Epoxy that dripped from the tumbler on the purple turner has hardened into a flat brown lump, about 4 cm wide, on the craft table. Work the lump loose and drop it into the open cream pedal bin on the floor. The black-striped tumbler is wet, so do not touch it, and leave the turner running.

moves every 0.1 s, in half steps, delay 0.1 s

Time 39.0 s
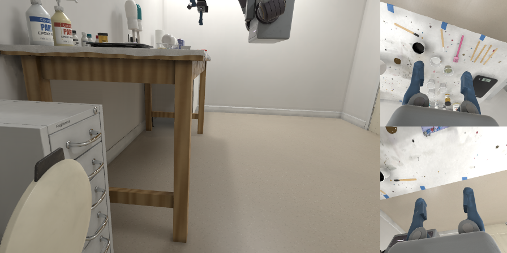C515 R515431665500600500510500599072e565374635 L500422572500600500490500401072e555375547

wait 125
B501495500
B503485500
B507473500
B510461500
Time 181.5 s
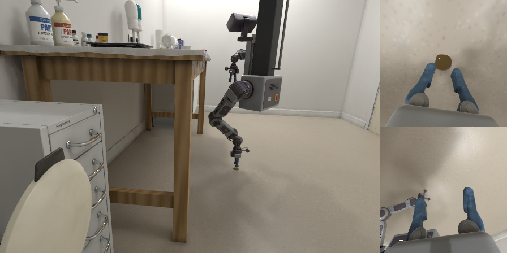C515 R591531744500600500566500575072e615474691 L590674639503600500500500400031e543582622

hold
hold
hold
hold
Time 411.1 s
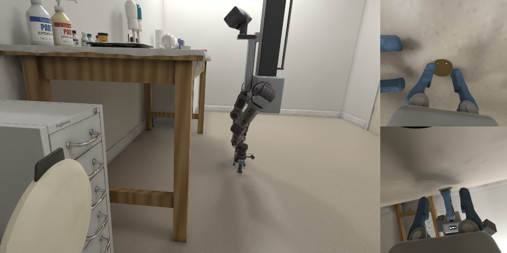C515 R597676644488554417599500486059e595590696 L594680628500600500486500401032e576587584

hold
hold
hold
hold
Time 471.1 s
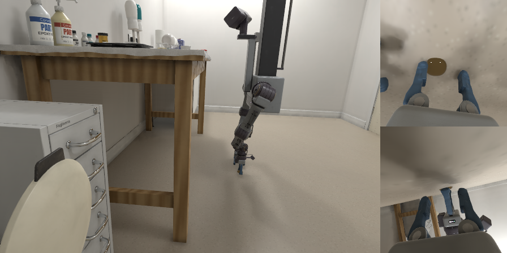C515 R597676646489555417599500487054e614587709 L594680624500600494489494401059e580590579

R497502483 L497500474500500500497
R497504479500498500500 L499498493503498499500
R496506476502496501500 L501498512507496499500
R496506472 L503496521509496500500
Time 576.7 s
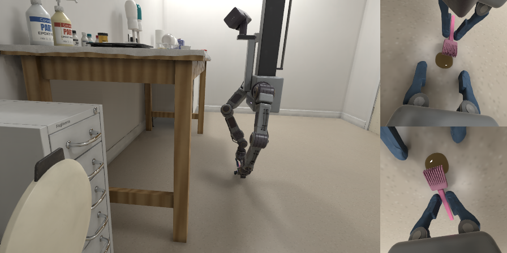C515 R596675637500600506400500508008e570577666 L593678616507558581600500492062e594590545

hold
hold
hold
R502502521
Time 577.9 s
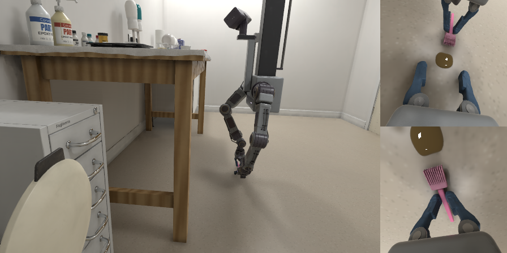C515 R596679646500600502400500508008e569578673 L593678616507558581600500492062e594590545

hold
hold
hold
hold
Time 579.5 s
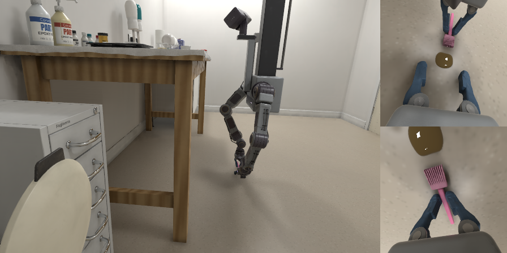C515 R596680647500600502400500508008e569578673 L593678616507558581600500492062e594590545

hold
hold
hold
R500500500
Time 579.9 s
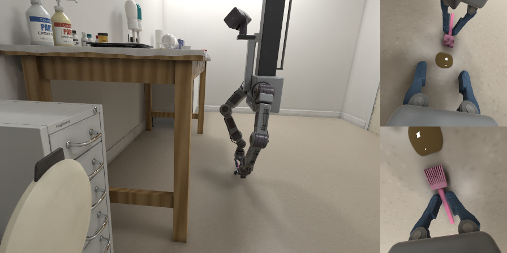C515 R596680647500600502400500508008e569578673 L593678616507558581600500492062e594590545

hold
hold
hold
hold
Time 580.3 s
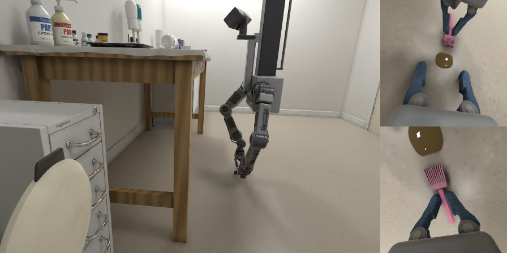C515 R596680647500600502400500508008e569578673 L593678616507558581600500492062e594590545

hold
hold
R499498497503500499500 L499500502500500500460
R498496495507500499500 L498502504500500500460
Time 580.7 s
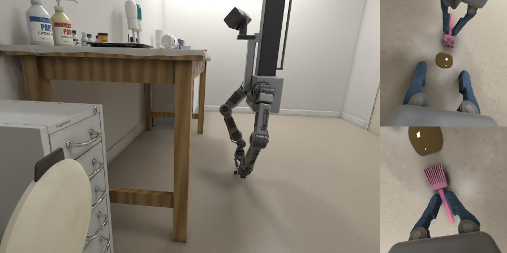C515 R596680647500600502400500508008e569578673 L593678616507558581600500492062e594590545

R497496492511500501500e510506489 L498502504500500500460
R500496491512500499500 L500502504500500500460
R500496491512500499500 L500502504500500500460
R500498491512500499500 L501504507500500500460
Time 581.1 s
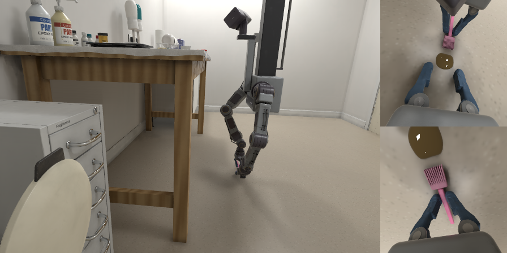C515 R596679645501600507400500508008e570579671 L593678617507558581600500492036e594591545

R500498491509500500500
R499500493506500501500 L499504506
R501502494504500500500 L500502504
R500502496 L501502507
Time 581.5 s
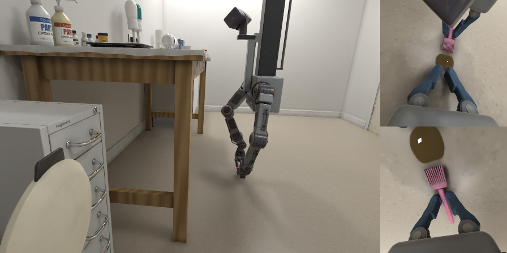C515 R596679644501599513400500508008e572579668 L593679618507558581600500492001e594591547

L501502507
R499502497 L502504505
L500502504
L500502504
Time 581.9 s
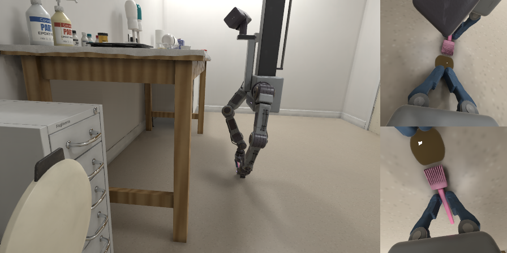C515 R596679643501599514400500508008e572580667 L593679619507558581600500492000e594592548

hold
hold
hold
hold
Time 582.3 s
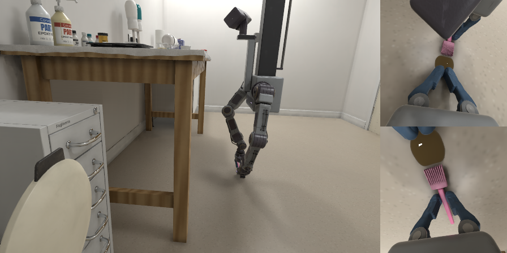C515 R596679643501599513400500508008e572580667 L593679619507558581600500492000e594592548

hold
hold
hold
hold
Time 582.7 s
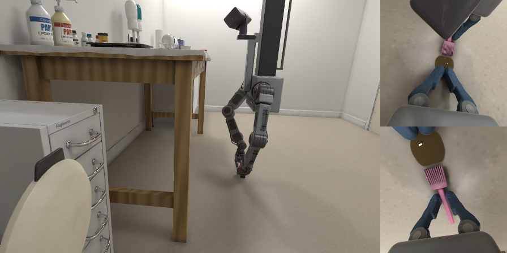C515 R596679643501599513400500508008e573580667 L593679619507558581600500492000e594592548

R501500503502500501500
hold
hold
hold
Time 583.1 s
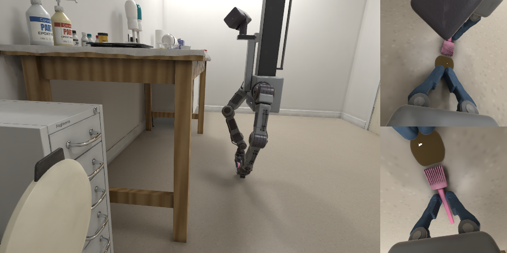C515 R596679643501599514400500508008e573580666 L593679619507558581600500492000e594592548

hold
hold
hold
hold
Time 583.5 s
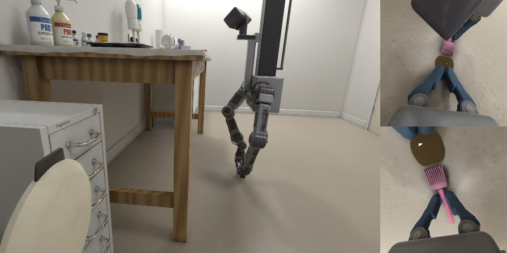C515 R596679643501599514400500508008e573580666 L593679619507558581600500492000e594592548

hold
hold
hold
hold
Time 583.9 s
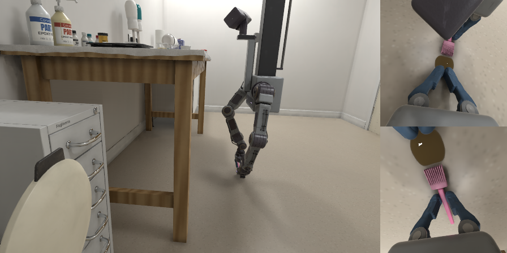C515 R596679643501599514400500508008e573580666 L593679619507558581600500492000e594592548

hold
hold
hold
R500500500
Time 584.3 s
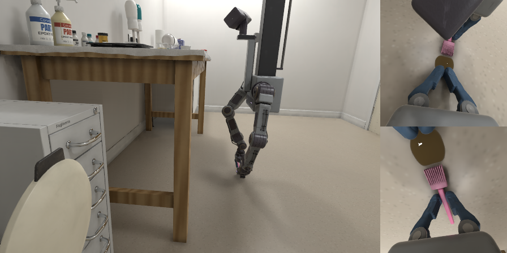C515 R596679643501599514400500508008e573580666 L593679619507558581600500492000e594592548

hold
hold
hold
hold
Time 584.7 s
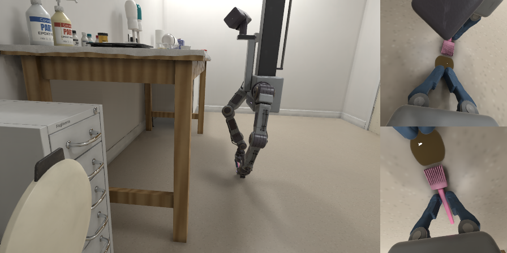C515 R596679643501599514400500508008e573580666 L593679619507558581600500492000e594592548

hold
hold
hold
hold
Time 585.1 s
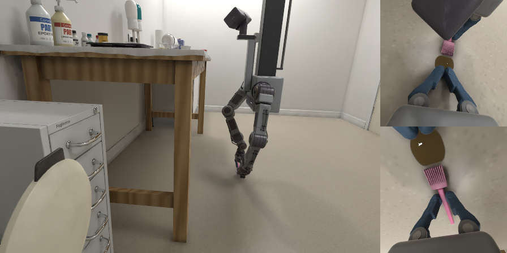C515 R596679643501599514400500508008e573580666 L593679619507558581600500492000e594592548

hold
hold
hold
hold
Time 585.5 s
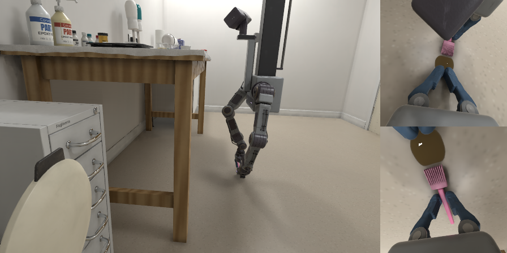C515 R596679643501599514400500508008e573580666 L593679619507558581600500492000e594592548

hold
hold
hold
hold
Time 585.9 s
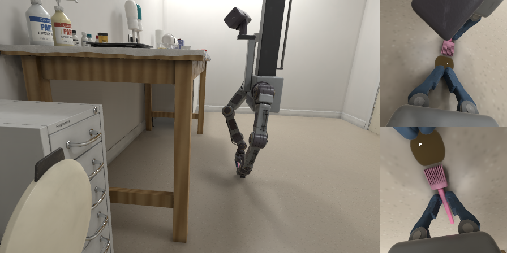C515 R596679643501599514400500508008e573580666 L593679619507558581600500492000e594592548

hold
hold
hold
hold
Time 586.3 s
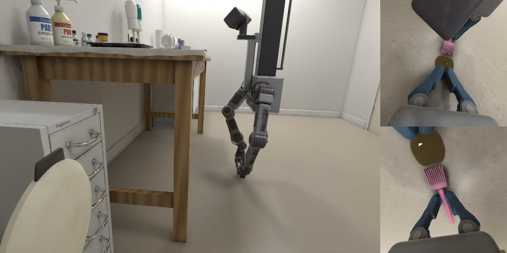C515 R596679643501599514400500508008e573580666 L593679619507558581600500492000e594592548

hold
hold
hold
hold
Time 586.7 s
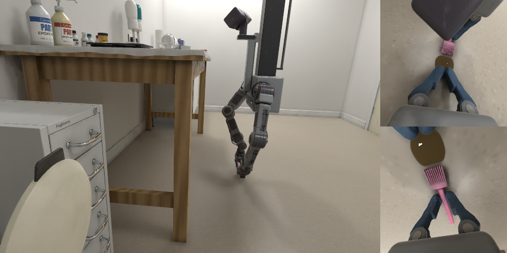C515 R596679643501599514400500508008e573580666 L593679619507558581600500492000e594592548

hold
hold
hold
hold
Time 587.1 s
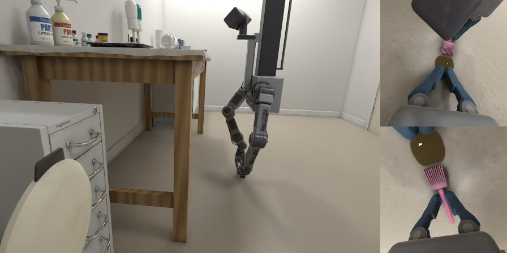C515 R596679643501599514400500508008e573580666 L593679619507558581600500492000e594592548

hold
hold
hold
hold
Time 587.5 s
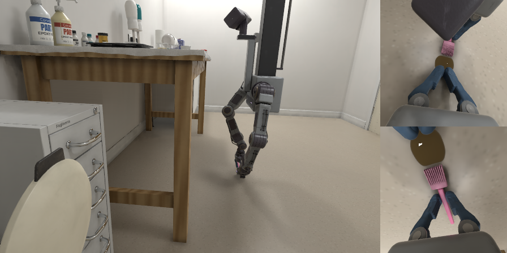C515 R596679643501599514400500508008e573580666 L593679619507558581600500492000e594592548

hold
hold
hold
hold
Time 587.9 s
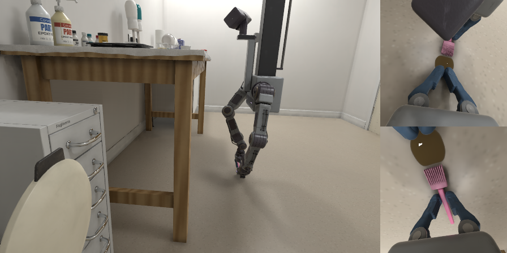C515 R596679643501599514400500508008e573580666 L593679619507558581600500492000e594592548

hold
hold
hold
hold
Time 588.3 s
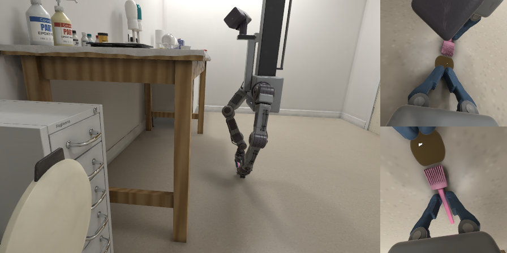C515 R596679643501599514400500508008e573580666 L593679619507558581600500492000e594592548

hold
hold
R500500496
R500500491 L500502504
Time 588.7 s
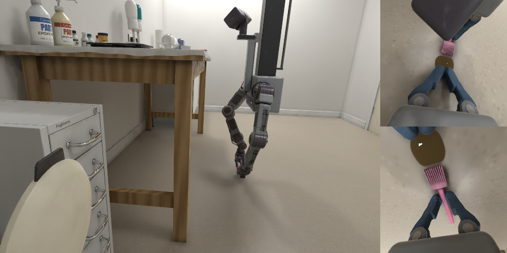C515 R596679643501599514400500508008e573580666 L593679619507558581600500492000e594592548

R499500488
R499500488498500499500
R499502493496500500500
R500502491493502501500 L501500503
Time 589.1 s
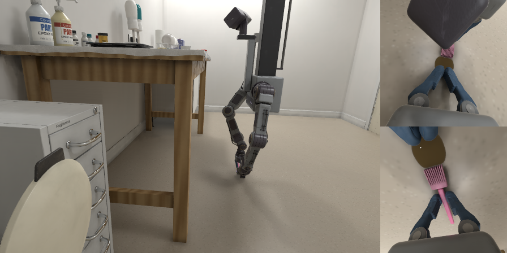C515 R596679642501599514400500508008e573580665 L593679619507558581600500492000e594592548

R500502491490502502500
R498500490488500501500
R498498490487500500500
R499496488487500500500 L500500500
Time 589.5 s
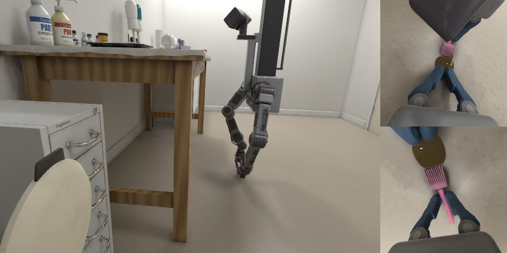C515 R596680642501600510400500508008e572580666 L593679619507558581600500492000e594592548

R499496488488502501500
R499494488491500500500 L500500500
R500492487 L500500500
R498490486 L501500498
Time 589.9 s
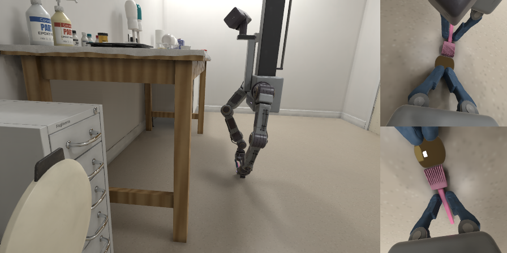C515 R596679641500600504400500508008e571579669 L593679619507558581600500492000e594591548

R499488484 L501500498
R498488481500500500500 L501500498
R498488481502500501500 L501500498
R498490479 L500500496
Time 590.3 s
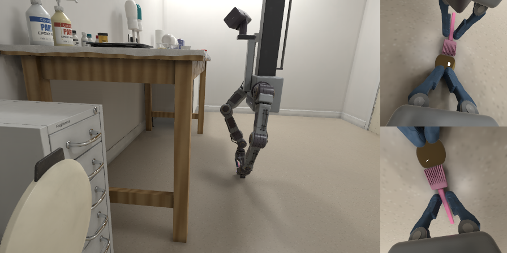C515 R596677640501600504400500507008e570578669 L593679618507558581600500492000e594591547

R498490479503500499500
R498492479503502499500 L500500496
R498494481 L500500496
R498496486 L499498497503500499540
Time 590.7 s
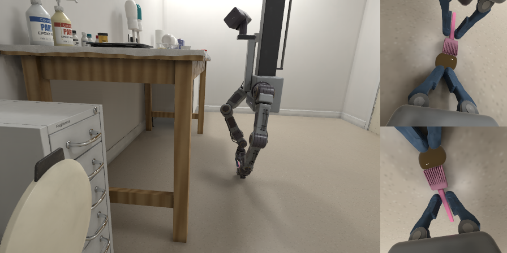C515 R595675637501600506400500508008e570577667 L593679617507558581600500492000e594591547

R498496490502500501500 L501498498503500499540
R500496491 L500498496500500500540
R501498489e507506494 L500498491500500500540
R501500487e508508502 L501498489500500500540
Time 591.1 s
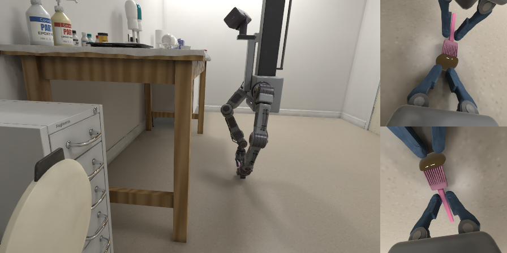C515 R595674635500600506400500508008e570577665 L593679616507557582600500492017e593591546

R500502491e508510506 L500498491500500500539
R498502495e508508506 L501498494
Re506506505 L499498497503500499500
L500498500506500501500
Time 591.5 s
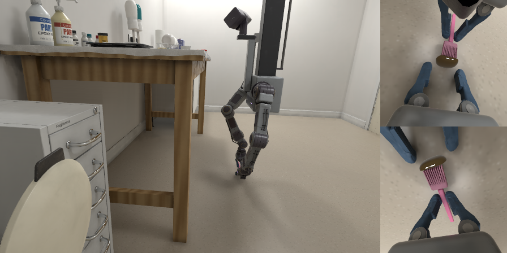C515 R595675634501600507400500508008e571578665 L593679615507557582600500492049e593590545

R500500500500500500500 L499498502509500500500
L500498504509500500500
L500498509507500499500
L502496514507500499500
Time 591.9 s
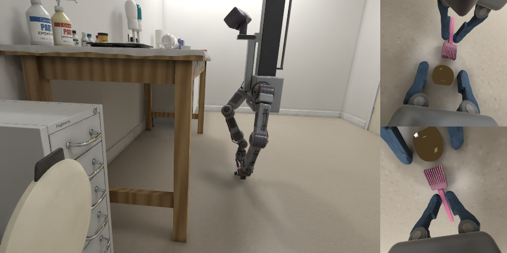C515 R595675634501600507400500508008e572579666 L593678615507553584600500492056e594591546

R500502500 L502496521507500499500
L502496525
L503498528
L503500528
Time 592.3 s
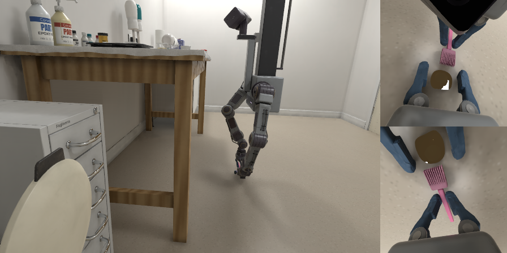C515 R595675634501600507400500508008e572579666 L593678619507550586600500492056e594592548

L502502521
L500502513
L501502507
hold
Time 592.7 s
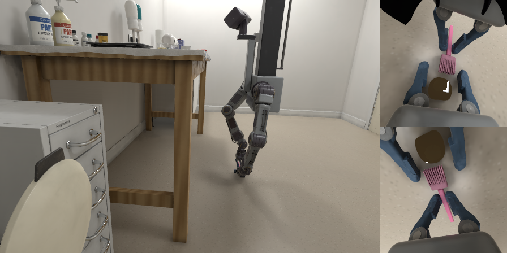C515 R595675634501600507400500508008e572579666 L593678622507550586600500492056e594592551

hold
L500500500500500500482
hold
R500502500
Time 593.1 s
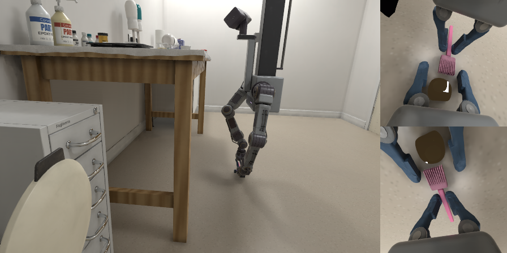C515 R595675634501600507400500508008e572579666 L594678623507550586600500492056e594593551

hold
hold
R500500500
hold
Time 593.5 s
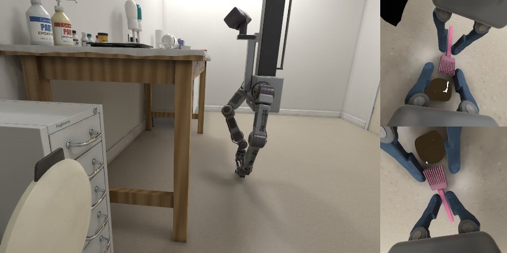C515 R595675634501600507400500508008e572579666 L594678623507550586600500492038e594593551

hold
hold
hold
hold
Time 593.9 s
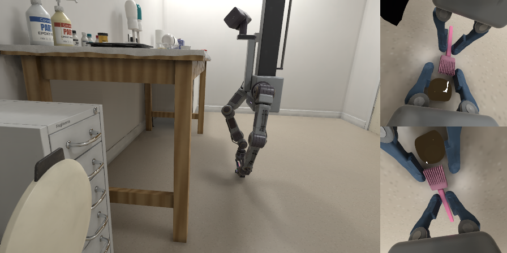C515 R595675634501600507400500508008e572579666 L594678623507550586600500492038e594593551

hold
hold
R500502500
hold
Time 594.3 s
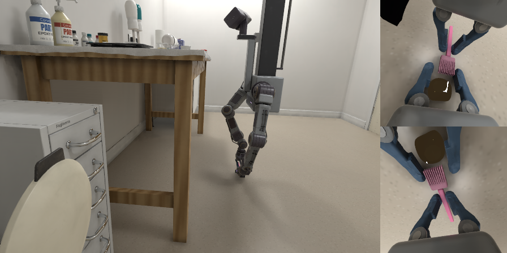C515 R595675634501600507400500508008e572579666 L594678623507550586600500492038e594593551

hold
hold
hold
hold
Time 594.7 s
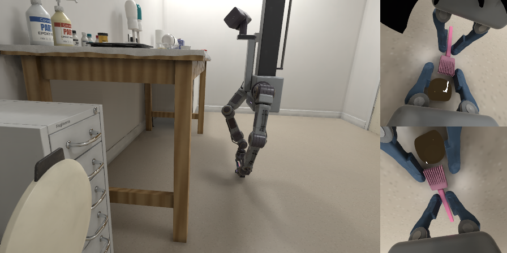C515 R595676634501600507400500508008e572579666 L594678623507550586600500492038e594593551

hold
hold
hold
hold
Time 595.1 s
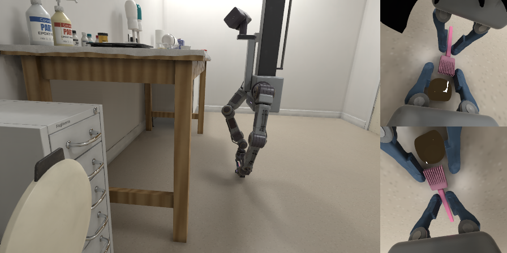C515 R595675634501600507400500508008e572579666 L594678623507550586600500492038e594593551

hold
hold
hold
hold
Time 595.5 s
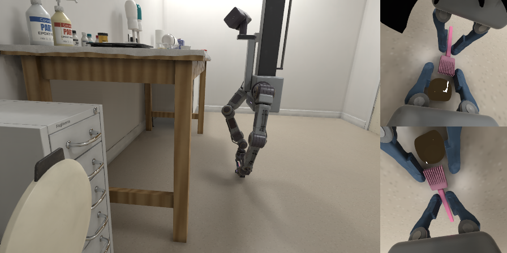C515 R595675634501600507400500508008e572579666 L594678623507550586600500492038e594593551

hold
hold
hold
hold
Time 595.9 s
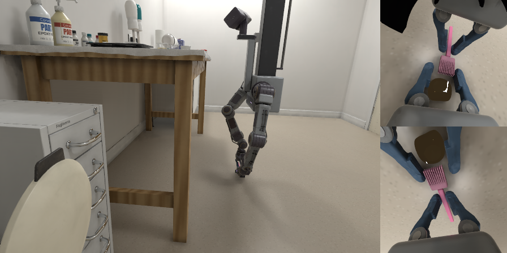C515 R595675634501600507400500508008e572579666 L594678623507550586600500492038e594593551

hold
hold
hold
hold
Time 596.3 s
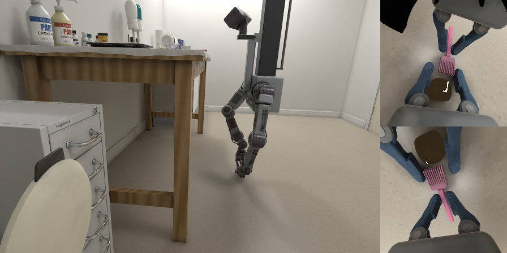C515 R595675634501600507400500508008e572579666 L594678623507550586600500492038e594593551

hold
hold
hold
hold
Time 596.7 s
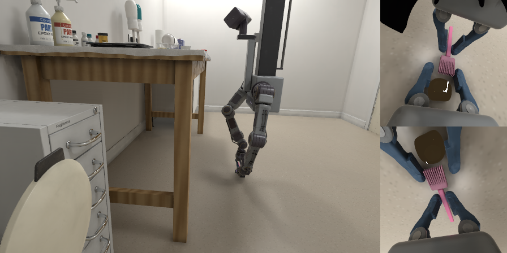C515 R595675634501600507400500508008e572579666 L594678623507550586600500492038e594593551

hold
hold
hold
hold
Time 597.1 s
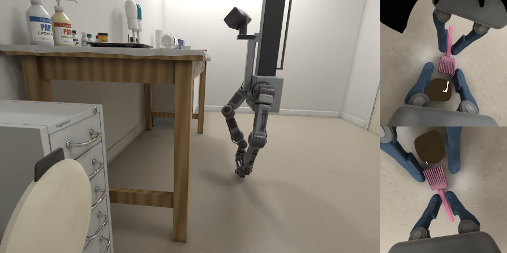C515 R595675634501600507400500508008e572579666 L594678623507550586600500492038e594593551

hold
hold
hold
hold
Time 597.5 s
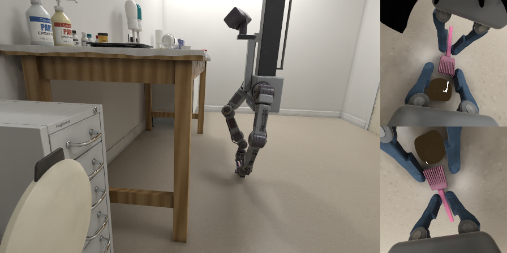C515 R595675634501600507400500508008e572579666 L594678623507550586600500492038e594593551

hold
hold
hold
hold
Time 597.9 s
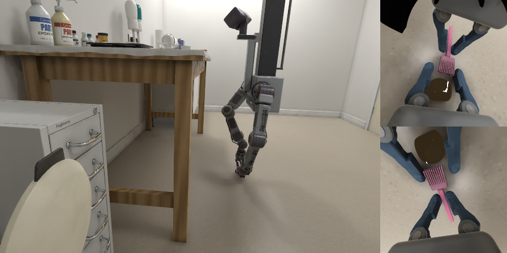C515 R595675634501600507400500508008e572579666 L594678623507550586600500492038e594593551

hold
hold
hold
hold
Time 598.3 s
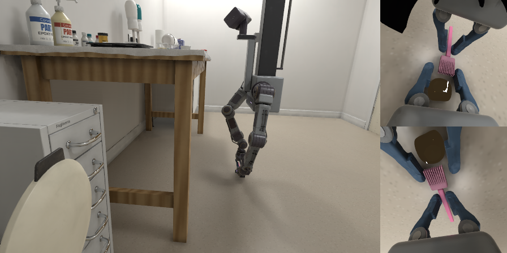C515 R595675634501600507400500508008e572579666 L594678623507550586600500492038e594593551

hold
hold
hold
hold
